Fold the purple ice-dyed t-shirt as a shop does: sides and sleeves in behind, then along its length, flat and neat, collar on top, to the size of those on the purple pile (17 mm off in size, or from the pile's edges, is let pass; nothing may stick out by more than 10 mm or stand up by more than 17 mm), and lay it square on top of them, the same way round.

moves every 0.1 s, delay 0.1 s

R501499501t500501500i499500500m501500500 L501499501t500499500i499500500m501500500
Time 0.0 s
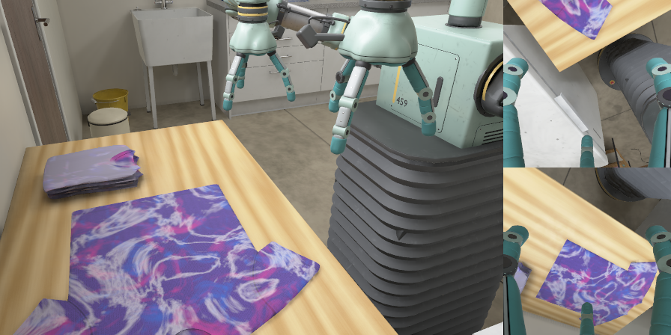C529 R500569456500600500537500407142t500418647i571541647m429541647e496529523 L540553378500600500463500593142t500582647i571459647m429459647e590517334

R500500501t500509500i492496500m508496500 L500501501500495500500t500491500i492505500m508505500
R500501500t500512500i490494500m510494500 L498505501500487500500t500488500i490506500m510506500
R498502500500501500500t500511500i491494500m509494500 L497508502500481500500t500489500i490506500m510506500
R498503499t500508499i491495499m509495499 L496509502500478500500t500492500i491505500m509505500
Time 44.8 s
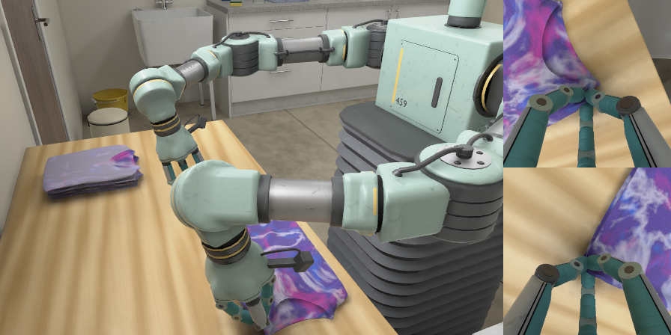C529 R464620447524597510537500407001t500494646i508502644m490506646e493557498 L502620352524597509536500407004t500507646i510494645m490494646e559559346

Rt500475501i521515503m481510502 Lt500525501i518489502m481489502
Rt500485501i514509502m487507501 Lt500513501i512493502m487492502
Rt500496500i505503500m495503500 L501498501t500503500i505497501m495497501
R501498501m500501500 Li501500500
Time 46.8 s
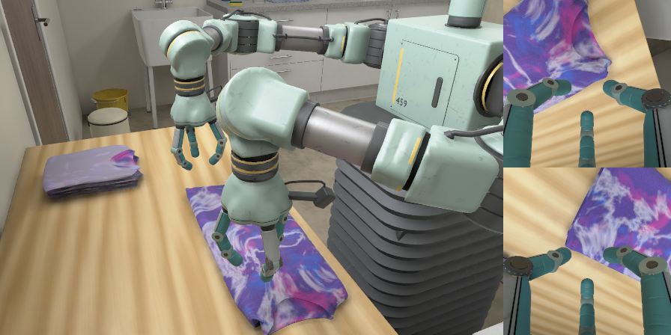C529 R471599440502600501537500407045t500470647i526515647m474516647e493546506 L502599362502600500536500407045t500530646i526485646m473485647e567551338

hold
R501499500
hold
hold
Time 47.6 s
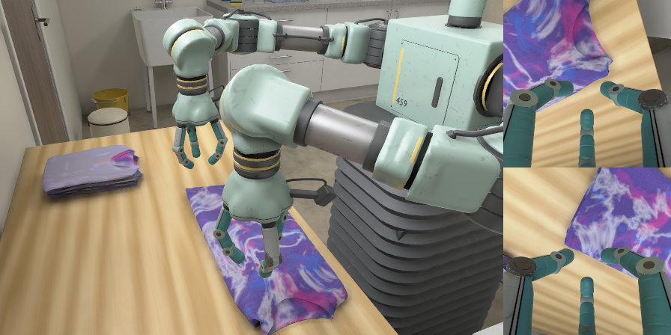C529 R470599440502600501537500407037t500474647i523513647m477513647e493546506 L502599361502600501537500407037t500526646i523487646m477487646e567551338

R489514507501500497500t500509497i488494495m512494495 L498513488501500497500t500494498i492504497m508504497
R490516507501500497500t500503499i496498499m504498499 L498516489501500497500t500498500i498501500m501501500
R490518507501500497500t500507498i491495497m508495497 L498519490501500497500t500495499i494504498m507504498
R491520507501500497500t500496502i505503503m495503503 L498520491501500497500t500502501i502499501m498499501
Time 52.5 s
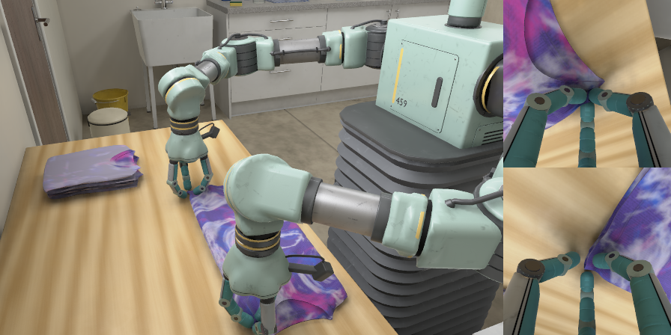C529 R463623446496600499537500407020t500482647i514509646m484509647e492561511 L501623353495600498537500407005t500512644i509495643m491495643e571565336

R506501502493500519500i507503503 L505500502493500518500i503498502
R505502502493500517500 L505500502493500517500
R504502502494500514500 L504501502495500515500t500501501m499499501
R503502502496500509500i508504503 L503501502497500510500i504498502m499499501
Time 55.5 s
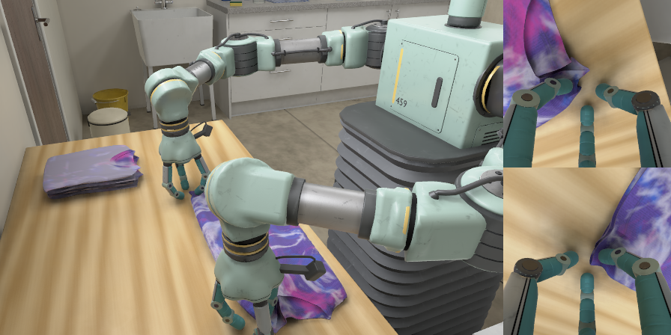C529 R462623445508600503537500407028t500479647i522512647m482510646e492559505 L500622352507600503537501407031t500521647i526486649m482490646e567563339

R501500501i501500501 Li498501500
Ri500500501 Li496502499
Ri500499500 L501499501i495502499
Ri500499500 Li494502499
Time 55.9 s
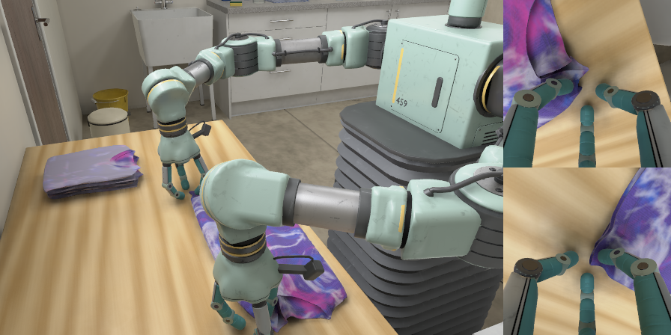C529 R462623445510599503537499407027t500479647i521512648m482510646e492559504 L500622352508600504537501407030t500521647i525487649m482490646e566563340

Ri499499499 Li495502499
Li495502498
Ri499499499 Li496502498
Ri499499500
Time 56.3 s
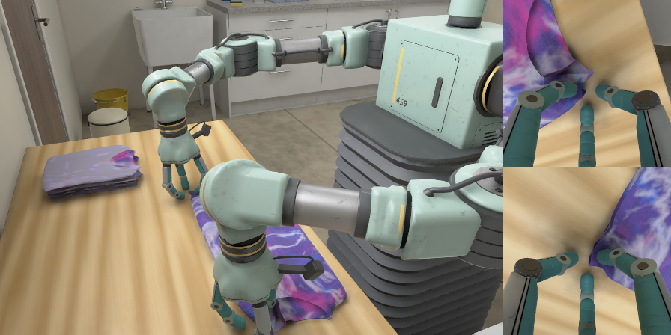C529 R462623445510599503537499407027t500479647i520511647m482510646e492559504 L500623352508600504537500407026t500521647i519489647m482490646e566563340

Ri498499500 L501499501i498501499
hold
Rt500502500i497499499m501499500 Lt500498500i498501500m501500500
R502500501t500505500i494497499m504498500 L501499502t500495500i496502500m504502500
R503500500i495497500 L502499503
R505499500t500505500i496498500m504498500 L503498504t500495500i496502500m504502500
R505499500t500505500i496498500m504498500 L504498503t500495500i497502500m504502500
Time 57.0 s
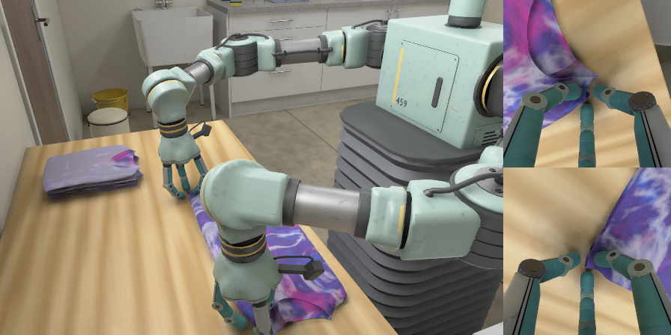C529 R462623445510599503537500407018t500483647i515508646m485509646e492559504 L500623352508600504537500407018t500517647i514492646m485491646e566563340

R505499501t500505500i496498500m504497500 L504498503t500495500i497502500m504502500
R504499501t500505500i496498500m504497500 L503499503t500495500i497502500m504502500
R504499501t500505500i496498500m504497500 L503499504t500495500i497502501m504503500
R504500501t500505500i496498500m504498500 L503500504t500495500i497502501m504503500
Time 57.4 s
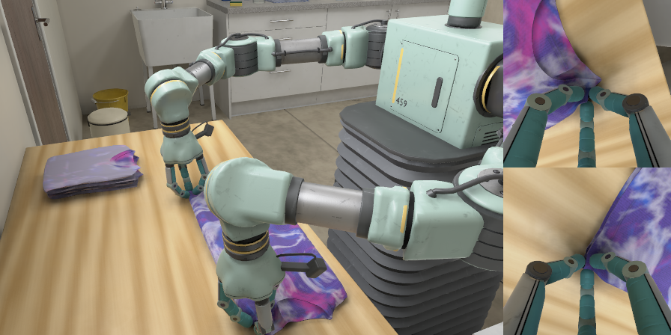C529 R463623445510599503537500407008t500489647i511506646m489506647e492559505 L501622353508600504537500407008t500511647i511494646m489493647e567563339

Rt500505500m505497500 L503501503t500494500i496502500m504503500
Rt500506499i496498500m506497499 L502502502t500493499i495503499m505503499
Rt500507499i496497500m507496499 Lt500497498i494504499m506503499
Rt500503498i495497499m503498498 Lt500495497i497502498m504502498
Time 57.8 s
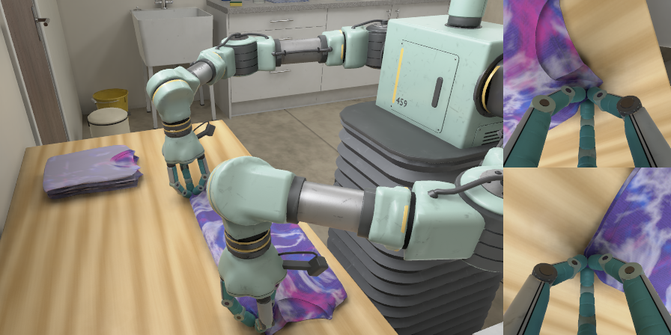C529 R464623445510599503537500407004t500491648i508505647m491505648e492559505 L502623354508600504537501407004t500509649i509494648m490495648e567563339

Rt500510495i492495495m511494494 L501501501t500486493i487508492m515508491
Rt500519489i481489487m522487485 Lt500477488i478513484m524513483
Rt500526485i473484479m530483477 Lt500474484i472516478m529516477
Rt500526484i472484478m531482476 Lm527514478
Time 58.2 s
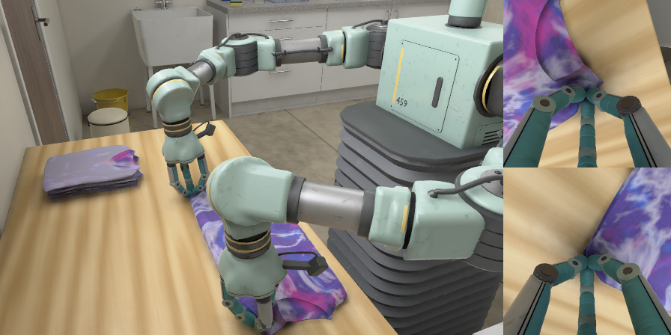C529 R464622445510599503537499407002t500493648i507504647m491505648e492559505 L502623354508600504537501407001t500507648i509494647m492498647e567563339

Lm525511480
Li473518478
R502500500
hold
hold
R501500501
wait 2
R502498501 L501498501
R502495501 L502496501
R503492501 L503493501
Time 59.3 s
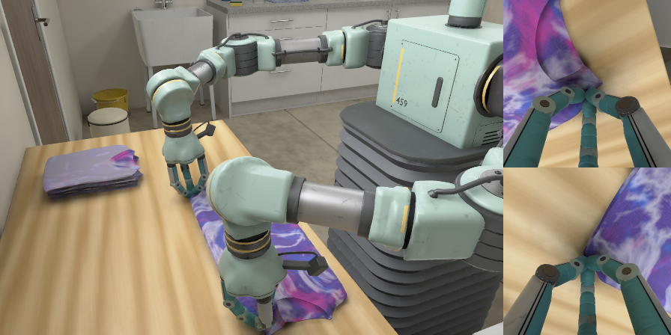C529 R464623445510599503537500407000t500494648i506503647m491506648e492559505 L502623354508600504537501407000t500506648i508493647m494500646e567563339

R503489502 L504490502
R504487502 L504487502
R505487503 L504486502
R505489502 L504488502
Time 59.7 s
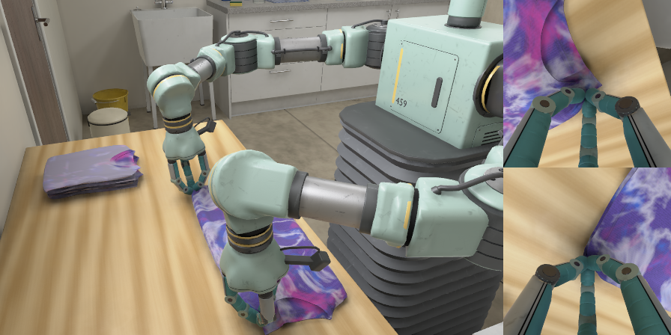C529 R465620445510599504537500407000t500494648i506503646m492506648e492557506 L503620354508600504537500407000t500506648i508493647m493500646e568562338

R504491502 L504490502
R503493501
L502496501
hold
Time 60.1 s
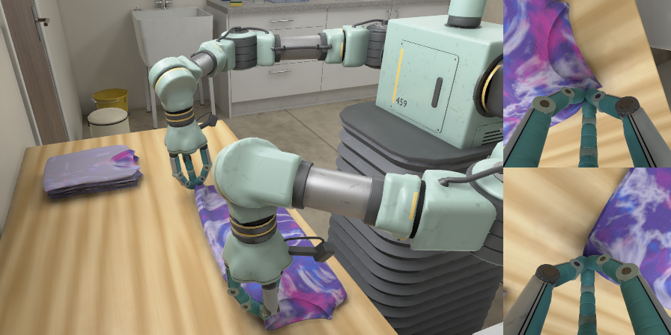C529 R466617446510599503537500407000t500494648i506503646m492506648e492556507 L504617354508600504537500407000t500506648i508493647m493500646e568560337

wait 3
R504495502 L504494503
R507491503 L508489504499501500500
R510485504500500501500 L510484505
R511482505 L511482505499501501500
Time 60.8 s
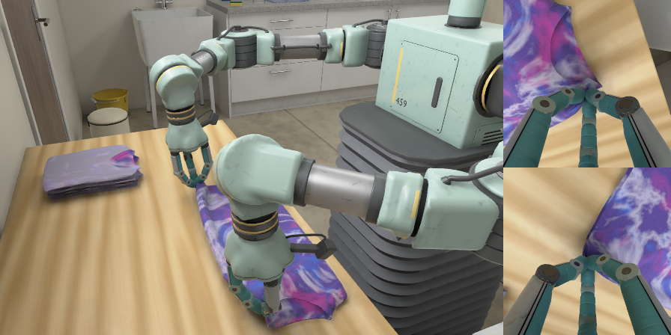C529 R467615446510599504537500407000t500494648i506503647m492506648e492555508 L505615355508600504537500407000t500506648i508493647m493500646e569559337

R513480506500500502500 L513480505500500501500
R515479506 L514478506
R517478507 L516477506500500501500
R519477508499500501500 L518476507
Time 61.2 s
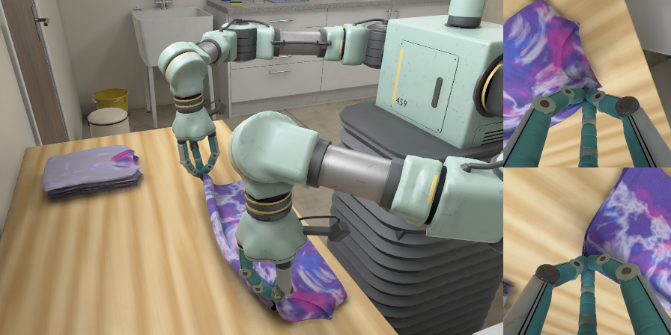C529 R471609447508600504537500407000t500494648i506503647m492506648e492551511 L509609356507600503536500407000t500506648i508493647m493500646e572556334

R520476509 L520476508500500501500
R522476509499500501500 L521476509500500501500
R523476509 L522477509499500501500
R523476509500500501500 L523476509499500501500
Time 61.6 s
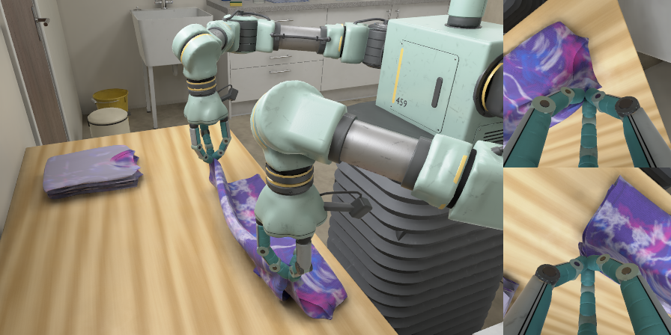C529 R477601450507600503537500407000t500494648i506503647m492506648e492547517 L515601359506600503536500407000t500506648i508493647m493500646e577552332

R524476510500500501500 L523475509
R524475510 L524475510500500501500
R525475511499500501500 L524475510
R525476510499500501500 L525476510500500501500
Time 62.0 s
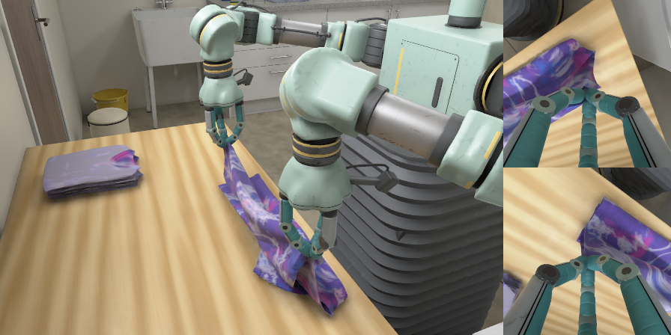C529 R485593453505600502537500407000t500494648i506503646m492506648e493543521 L523593362505600502536500407000t500506648i508493647m493499646e581548329

R525477510499500501500 L524476509
R524478510500500501500 L523478510500500501500
R523479509500500501500 L522479509
R522481509500500501500 L522481509499500501500
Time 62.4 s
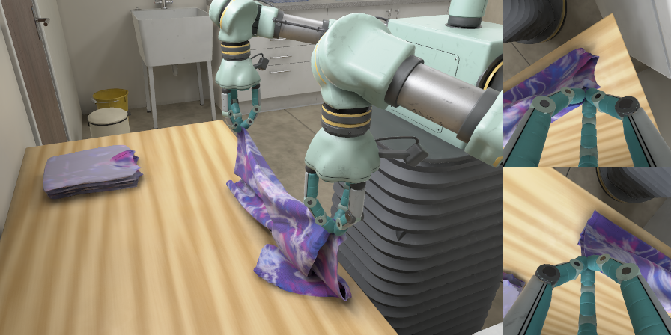C529 R494585457504600501537500407000t500494648i506503646m492506648e495539525 L531585365503600502536500407000t500506648i508493647m493499646e586544327

R521483508499500501500 L520482508
R519485508499500501500 L519485508
R517488507499500501500 L516488507500500501500
R514491506500500501500 L513491506
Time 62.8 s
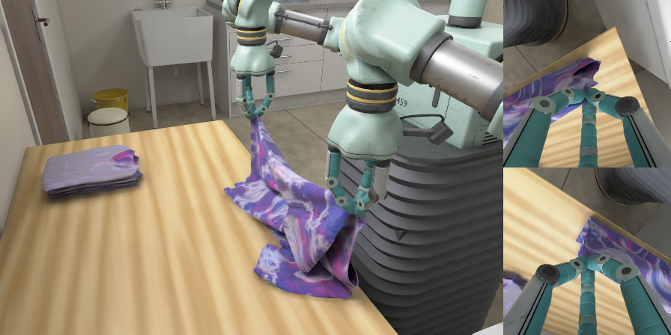C529 R501579459502600501537500407000t500494648i506503646m492506648e496536528 L538579368502600501536500407000t500506648i508493647m493499646e590541326

R511494505500500501500 L510494504500500501500
R508496503500500501500 L507496503
hold
hold
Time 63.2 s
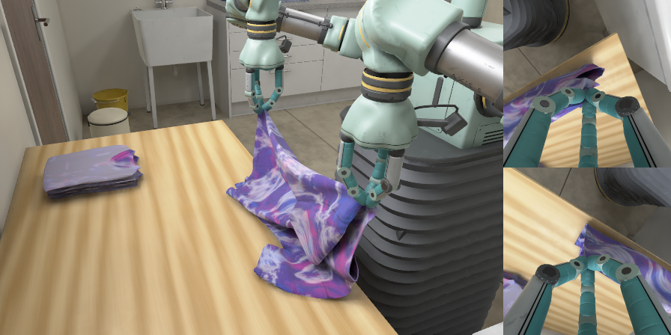C529 R505577461501600500537500407000t500494648i506503646m492506648e496534529 L542577369501600501536500407000t500506648i508493647m493499646e591540326

R501499501 L501499501499500501500
hold
hold
hold
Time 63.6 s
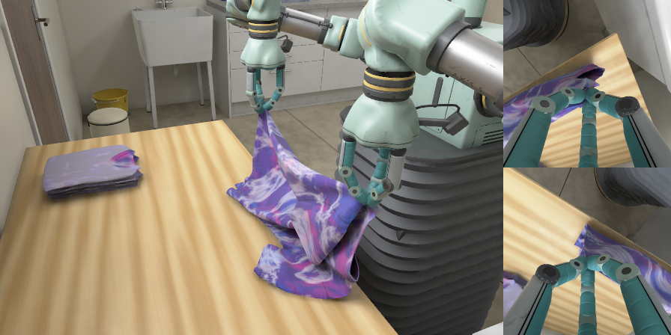C529 R505577461500600500537500407000t500494648i506503647m492506648e496534529 L542577369500600500536500407000t500506648i508493647m493499646e592540326

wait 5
R497500500499500501500 L498500500
R493501498 L495502499500499500500
R487504496 L490505497
R483506494 L488508496
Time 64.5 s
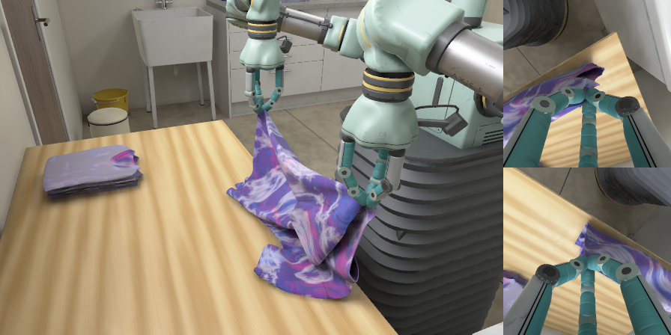C529 R504577461500600500537500407000t500494648i507503647m492506648e496535529 L541577369500600500536500407000t500506648i508493647m493499646e591541326

R479509493 L485510495
R476511491 L484512494
R474514490 L482513494
R473516490 L481515493
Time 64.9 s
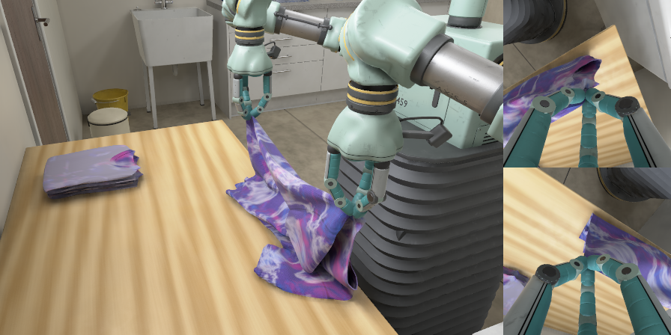C529 R497580458500600500537500407000t500494648i507503647m492506648e495536527 L536581367500600500537500407000t500506648i508493647m493499646e589542326

R472518490 L480516493500500501500
R472518491 L480517493
R473519490 L480519494
R474519491 L480519494
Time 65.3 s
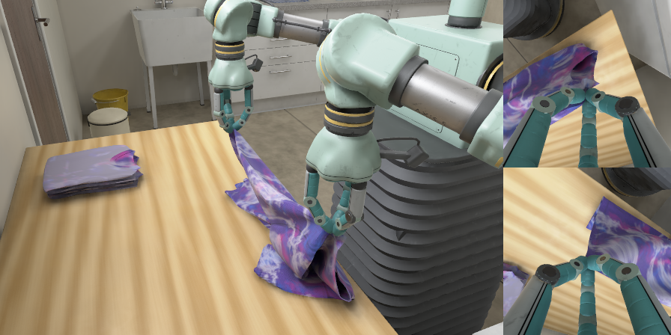C529 R487587454500600500537500407000t500494648i507503647m492506648e494539524 L529587364500600500537500407000t500506648i508493647m493499646e586546327

R474520491 L481519493
R475520491 L482518494
R477520492 L484518494
R479518493 L485517495
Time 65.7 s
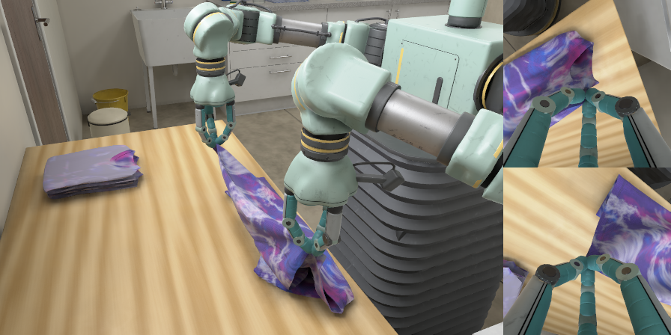C529 R478594450500600500537500407000t500494648i507503647m492506648e493543519 L522594362500600500537500407000t500506648i508493647m493499646e582549329

R481517494 L486515495
R484516494 L487513496
R486514495 L489511497
R489513496 L491509497
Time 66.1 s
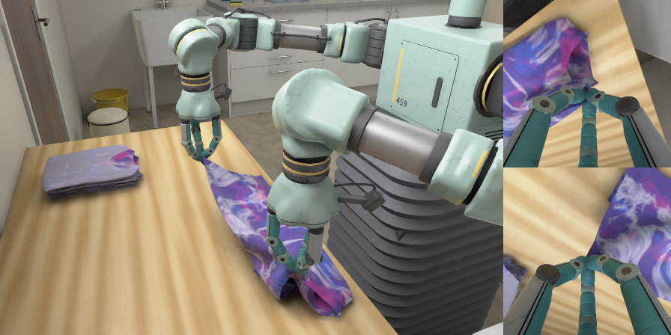C529 R470601448500600500537500407000t500494648i507503647m492506648e492547515 L516600360500600500537500407000t500506648i508493647m493499646e579553330

R492509498 L493507498
R495506499 L495504499
hold
hold
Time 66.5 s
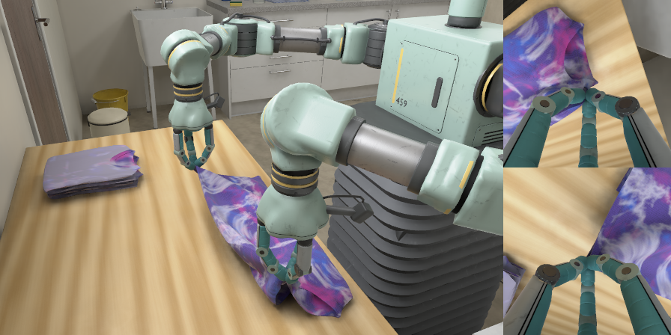C529 R467605446500600500537500407000t500494648i507503647m492506648e492549513 L513603359500600500537500407000t500506648i508493647m493499646e578554331

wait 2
R501499501
R502499501
R506498503
R510497504
R515497506
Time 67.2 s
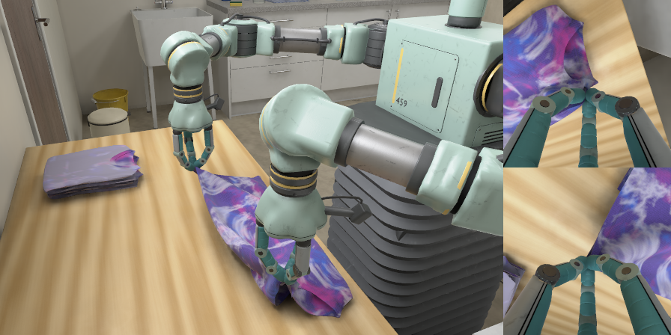C529 R467605446500600500537500407000t500494648i507503647m492506648e492549513 L513604359500600500537500407000t500506648i508493647m493499646e577554331

R518497507
R520500509
R521502509
R521505509
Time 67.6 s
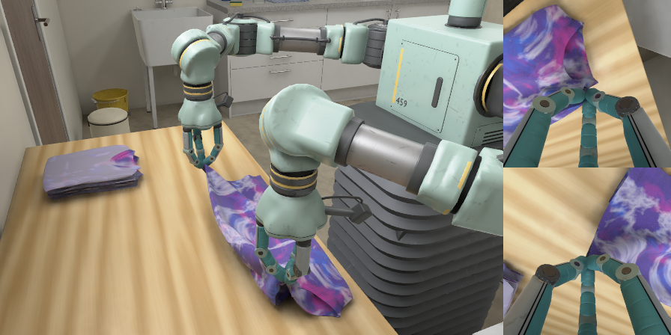C529 R472605448499600499537500407000t500494648i507503647m492506648e492549517 L513604359500600500537500407000t500506648i508493647m493499646e577554331

R522506509
R521508509
R521509508
R519510507
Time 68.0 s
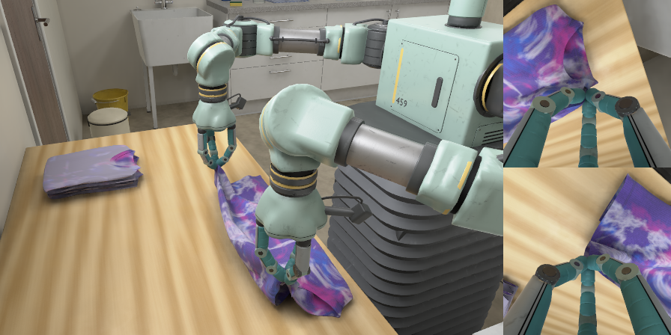C529 R480607452499600500537500407000t500494648i507503647m492506648e493552521 L513604359500600500537500407000t500506648i508493647m493499646e577554331

R516509506
hold
R505502502
hold
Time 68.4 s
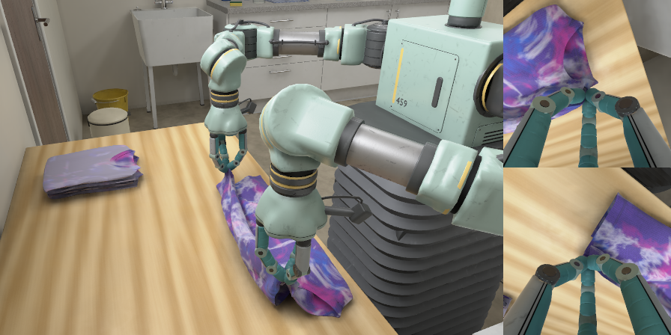C529 R485611454500600499537500407000t500494648i507503647m492506648e493555524 L513604359500600500537500407000t500506648i508493647m493499646e577554331

R501499501
hold
hold
hold
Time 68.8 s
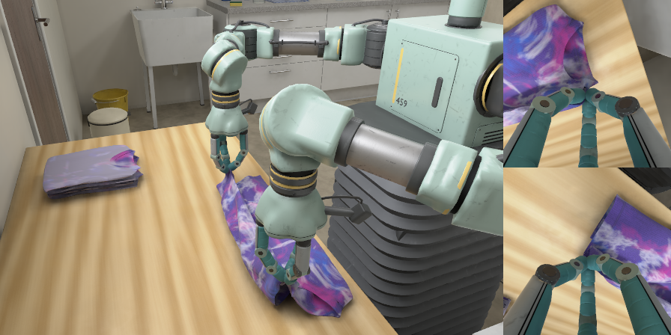C529 R485611454500600500537500407000t500494648i507503647m492506648e493555524 L513604359500600500537500407000t500506648i508493647m493499646e577554331

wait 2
R505500502501500500500
R508502504
R511504505
R512506505
R511506504
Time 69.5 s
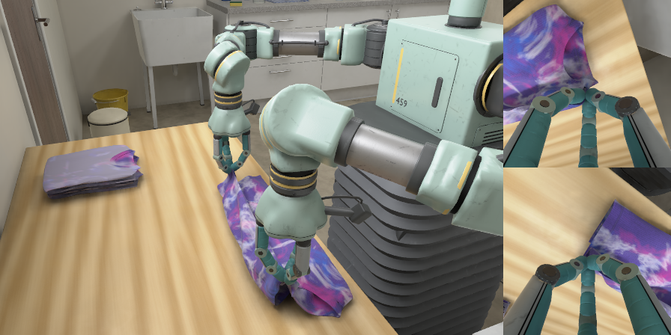C529 R487612455500600501537501407000t500494648i507503647m492506648e493555525 L513604359500600500537500407000t500506648i508493647m493499646e577554331

R510507504
R507506503
R505505503
hold
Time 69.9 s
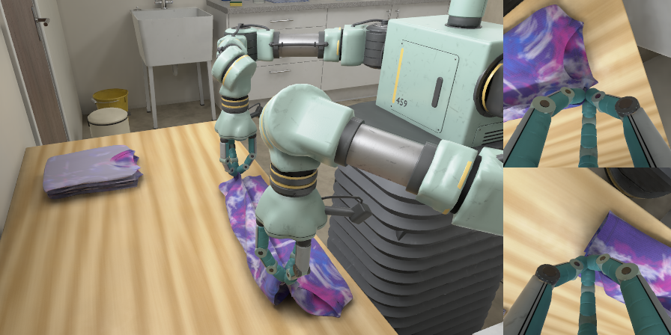C529 R490615456500600500537501407000t500494648i507502647m492506648e493557526 L513604359500600500537500407000t500506648i508493647m493499646e577554331

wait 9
R501499500t500523484i474486479
Rt500512490i484492487m518488485
R501498500499500500500t500488498i506505497m496501496
R501497501t500474499i521514500m480511499
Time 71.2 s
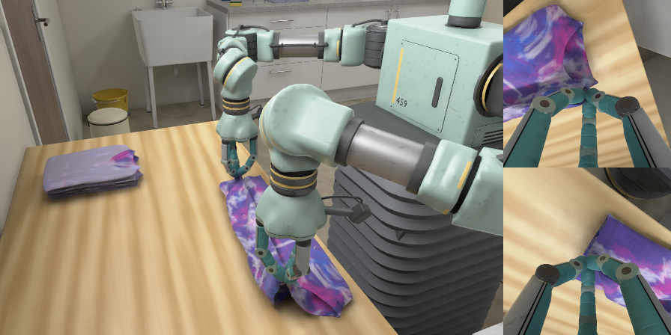C529 R491615456500600500537501407000t500494647i507502646m492506648e493558526 L513604359500600500537500407000t500506648i508493647m493499646e577554331

R500493504t500472500i525517502m477513500
R499490506
R494486509t500492500i509506501m491505500
R490486511t500499500
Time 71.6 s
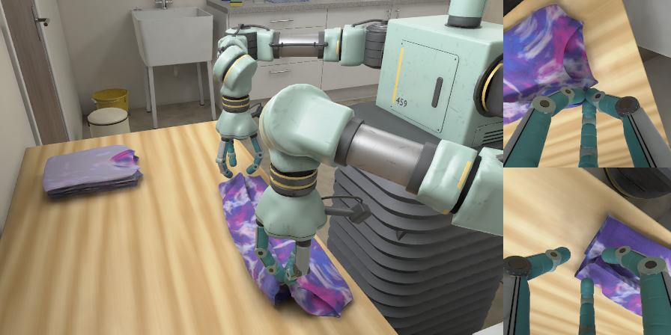C529 R490614457500600500537500407049t500466646i528516647m472516646e493557527 L513604359500600500537500407000t500506648i508493647m493499646e577554331

R480488513
R472491513
R464496509
R459501505
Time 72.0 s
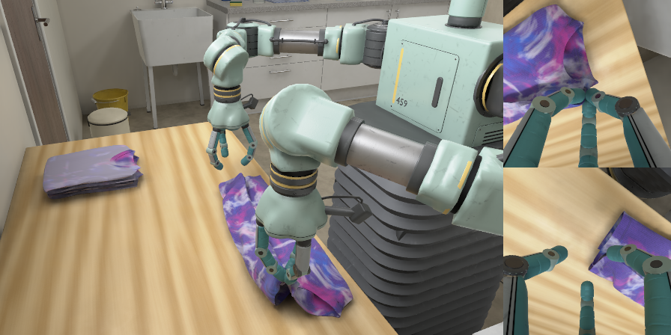C529 R484610460500600500537500407054t500465646i530518647m470518646e494554530 L513604359500600500537500407000t500506648i508493647m493499646e577554331

R457506499
R458509495
R465510492
R473509493
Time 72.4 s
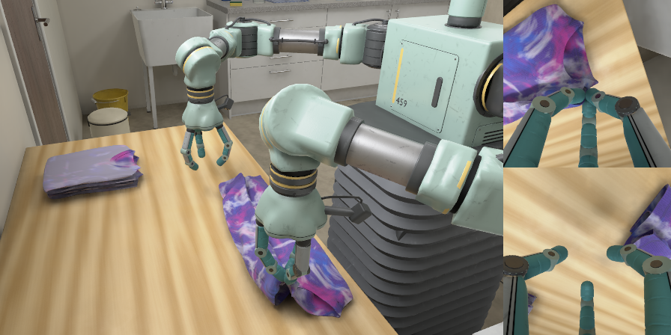C529 R469612461500600500537499407054t500465646i530518647m470518646e493554527 L513604359500600500537500407000t500506648i508493647m493499646e577554331

R484505495
hold
hold
R501499501500500500500
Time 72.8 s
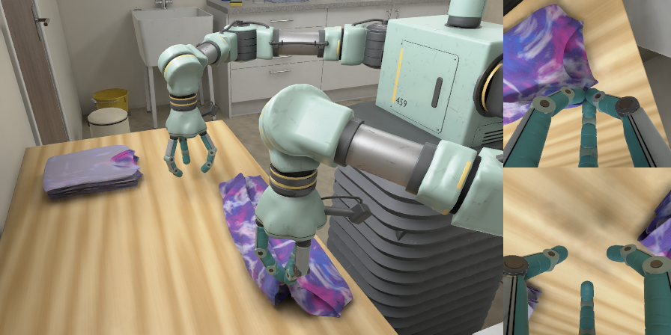C529 R462614458500600500537500407054t500465646i530518647m470518646e493555523 L513604359500600500537500407000t500506648i508493647m493499646e577554331

hold
hold
R509499500501493500500 L500499501
R517499499502487500500 L499500501
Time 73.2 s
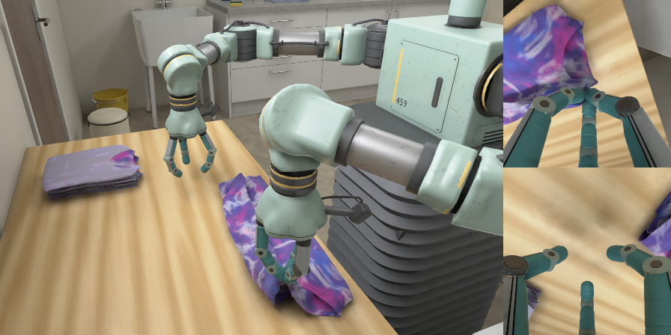C529 R462614459500600500537500407054t500465646i530518647m470518646e493555522 L513604359500600500537500407000t500506648i508493647m493499646e577554331

R523499499502481499500 L499500502
R524498499502480499500 L499500502
R524498500502480499500 L499499502
R524498499502480499500 L499499502
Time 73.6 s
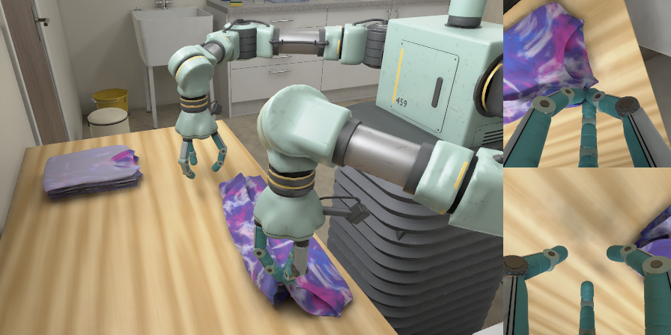C529 R469614458501600502556502417054t500465646i530518647m470518646e493554523 L512604359500600500537500407000t500506648i508493647m493499646e577554331

R524499499502480499500 L499499502
R524499499502480499500 L499499502
R524500499502480499500 L498499502
R522502499502482499500
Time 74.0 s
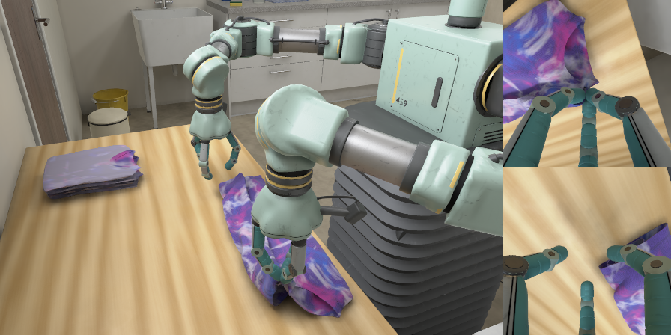C529 R477614458501600505575503434054t500465646i530518647m470518646e493552524 L511604359500600500537500407000t500506648i508493647m493500646e576555332

R516507500502487499500 L499500502
R508511500501494500500 L499500502
R503514501 L498500502
R501513501 L498499502
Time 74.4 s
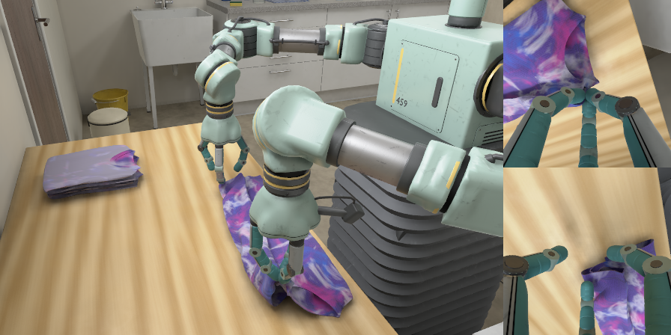C529 R482617458500600507583504445054t500465646i530518647m470518646e493552523 L511604360500600500537500407000t500506648i508493647m493500646e575555332

R501508501
hold
hold
hold
hold
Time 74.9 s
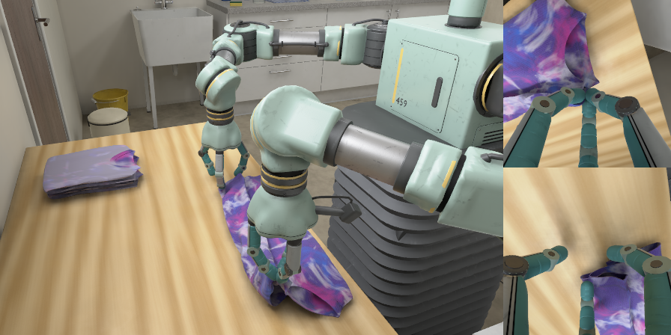C529 R482620458500600507583504445054t500465646i530518647m470518646e493554523 L510605360500600500537500407000t500506648i508493647m493500646e575555333

hold
R500500501
hold
R501501501
R501501501
hold
R501501500
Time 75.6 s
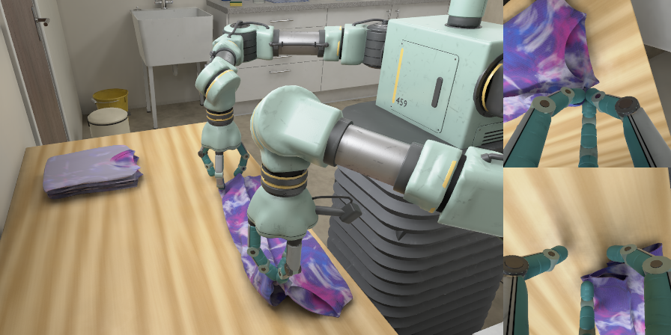C529 R482621458500600507583504445054t500465646i530518647m470518646e493555523 L510605360500600500537500407000t500506648i508493647m493500646e575555333

R501501500
hold
hold
R501499501
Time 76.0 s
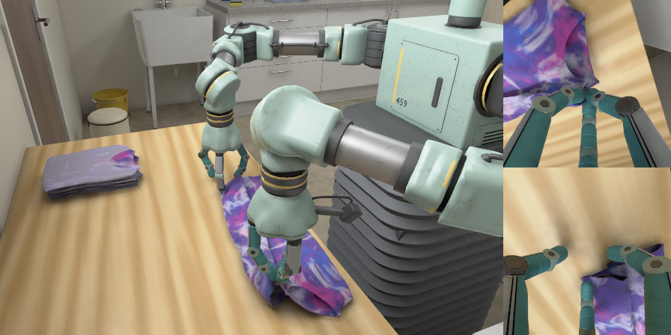C529 R482622458500600507583504445054t500465646i530518647m470518646e493555523 L510605360500600500537500407000t500506648i508493647m493500646e575555333

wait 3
R500500501
hold
R500501500
R500500500
R500501500
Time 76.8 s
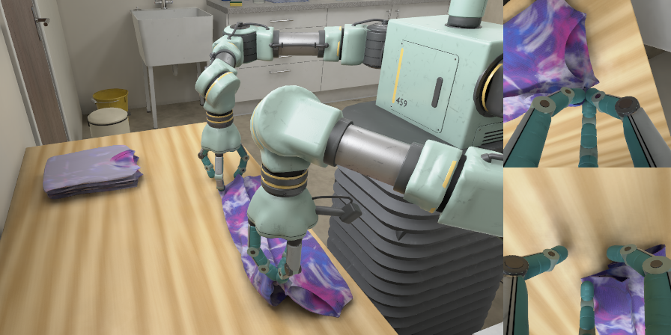C529 R482622458500600507583504445054t500465646i530518647m470518646e493555523 L510605360500600500537500407000t500506648i508493647m493500646e575555333

hold
R499501500m500500501
R497500499
R494500498
R491500497m498499501
